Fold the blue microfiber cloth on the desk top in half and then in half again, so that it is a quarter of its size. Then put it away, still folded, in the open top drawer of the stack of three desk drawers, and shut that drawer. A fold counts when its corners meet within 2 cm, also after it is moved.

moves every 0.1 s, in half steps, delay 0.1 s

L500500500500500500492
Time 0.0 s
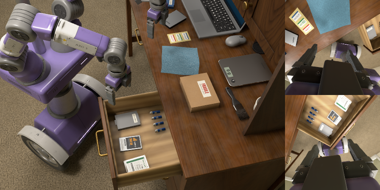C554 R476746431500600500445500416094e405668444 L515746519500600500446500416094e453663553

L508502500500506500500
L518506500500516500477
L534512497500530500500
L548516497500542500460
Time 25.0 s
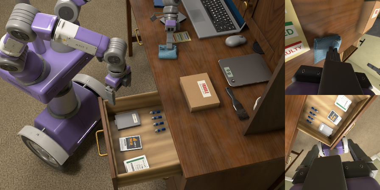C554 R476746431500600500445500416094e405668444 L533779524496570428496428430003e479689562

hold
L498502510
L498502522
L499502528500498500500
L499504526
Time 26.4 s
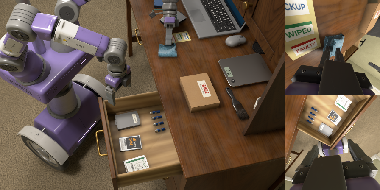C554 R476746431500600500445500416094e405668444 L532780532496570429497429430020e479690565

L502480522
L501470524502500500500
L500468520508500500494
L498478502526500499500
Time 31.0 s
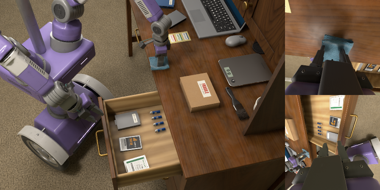C554 R453766417552584515426553459032e373665430 L518784507500600503514503401048e470676534

R459532471515524476490 L471502461500490500500
R461532471515524476500 L479502470
R463534473515526476489 L488500482500496500500
R469536475513526476500 L494484492
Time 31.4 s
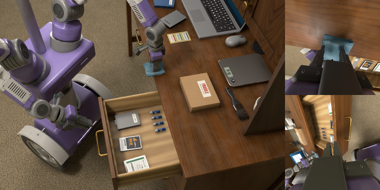C554 R444774410571570512433571481004e360673418 L512784498500600503521503402048e467675529

R473542477511524476500 L498466498
R476558481508516484500 L496460502504508498500
R480576482 L490464504512516494505
R490586490500502498500 L486478506522530486500
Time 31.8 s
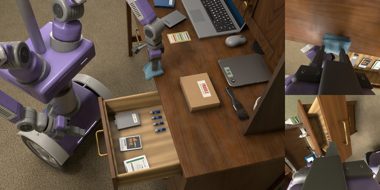C554 R439783406581559507441581495000e355683410 L511779498501600504520504402048e465672530

R496590496 L484492508532544481508
R500584500 L482502508536550479500
R502572500 L482508508538550477512
R502548502 L480508508538550477500e463494451
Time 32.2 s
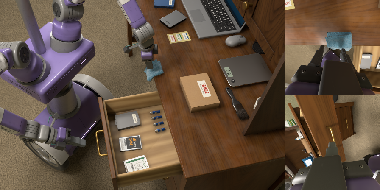C554 R437803405581558506442582496000e357703397 L507777500520595524489527404060e456668521

R500528500 L480506506536550477503
R500512500 L480504504536550477500
L480504502538550477504
L482504500538550477500
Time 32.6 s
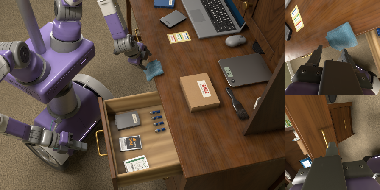C554 R438809405581558506442581496000e358707396 L503778501547581535464554424067e446668509

L482504500536552477503
L480504500536552477500
L478502498536550477503
L480502496534544479500
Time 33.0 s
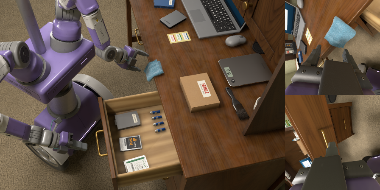C554 R438808405581558506442581496000e358707396 L499779501570564533453575454070e437671498

L484504496528538481500
L488504496520528488500
L492502496512518492500
L496500498506510496500
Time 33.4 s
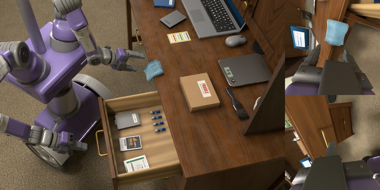C554 R438808405581558506442581496000e358707396 L495779501586547522455588486073e429679486

L498500500504506498500
hold
hold
L510512498500500500503
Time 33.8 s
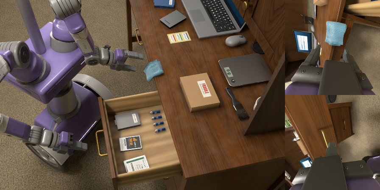C554 R438808405581558506442581496000e358707396 L495779500587545519456589490073e428680485

L522524494500498500506
L528532491
L528532491500500502505
L522528494
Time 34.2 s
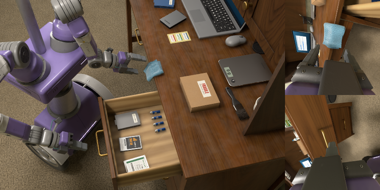C554 R438808405581558506442581496000e358707396 L499785499587545520456589490080e433686482

L516520496
L508510496
hold
hold
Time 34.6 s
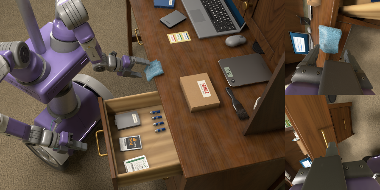C554 R438808405581558506442581496000e358707396 L502788498587546520456589490080e435689480

L502500504504500486491
L502502508507500472482
L502502508509502466500
L502500508507500470484
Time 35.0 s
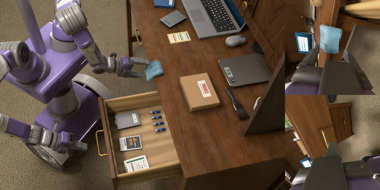C554 R438808405581558506442581496000e358707396 L503788499592533521468594493066e432699473

L502496506504500482500
L500492502502500494492
L500488502500500498500
L498488500500500500488
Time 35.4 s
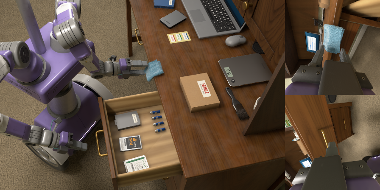C554 R438808405581558506442581496000e358707396 L503788500595522522479598496049e431704471

L498490500
L496490498500500500489e488492500
L496490498
L496490498500500500488
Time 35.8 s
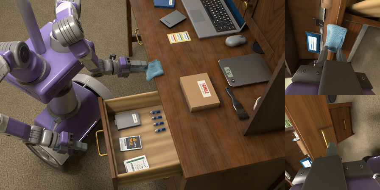C554 R438808405581558506442581496000e358707396 L502785500595522521479598496026e429701472

L496492500
L496494500500500500486
hold
L498504500
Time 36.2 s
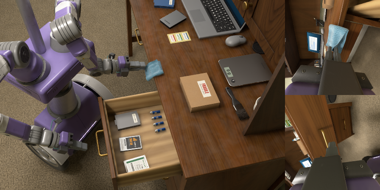C554 R438808405581558506442581496000e358707396 L502783500595522522479598496000e428700472

L498504500
hold
hold
hold
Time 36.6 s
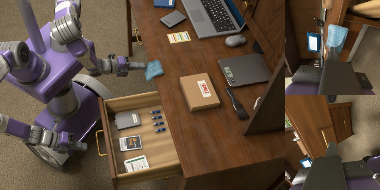C554 R438808405581558506442581496000e358707396 L501784500595522522479598496000e428700472

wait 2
L482498494500500500510
L466500489500500500540
L468512489500500500540
L484526494500500500540
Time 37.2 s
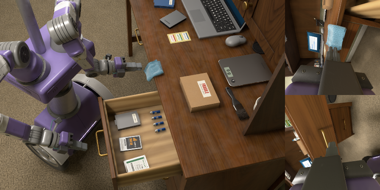C554 R437808405581558506442581496000e358707396 L496785498595522521479598496017e425700471

L506524500500500500540
L518516504500500500532
L516506504
L506502502
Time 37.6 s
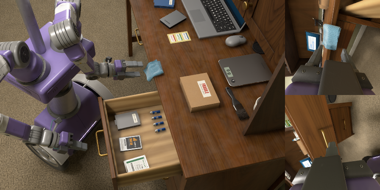C554 R438808405581558506442581496000e358707396 L498788499595522522479598496064e427704470

hold
hold
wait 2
L502500500
L512500504
